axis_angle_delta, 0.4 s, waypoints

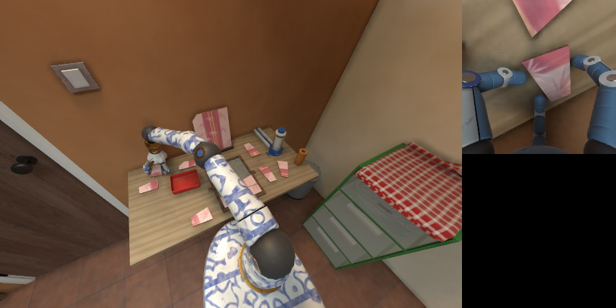R 626 331 806, -2 15 -99, 81 58 8, 61, tips 0 -27 131, 52 30 146, -24 15 133. Base. Camera 15 126 1499, 64 -22 -74, -32 -95 0

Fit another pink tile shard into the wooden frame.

position: 0.0 0.0 0.0; gripper: 3.9; thumb: 0.0 0.0 0.0; index: -1.8 -1.0 0.0; middle: 0.0 0.0 0.0
